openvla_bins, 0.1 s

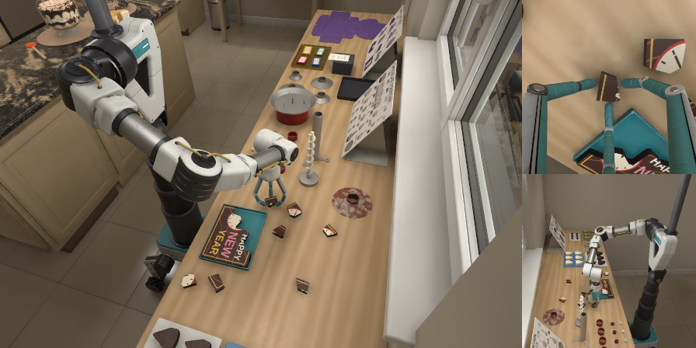R 37 101 1265, 5 69 72, -4 72 -69, 44, tips 0 -30 199, 25 15 199, -23 13 200. Base. Camera 1002, -5 -69 -72

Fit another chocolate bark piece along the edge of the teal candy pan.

128 128 128 128 128 128 53 128 129 128 127 127 128 129 127 128 128 128 128
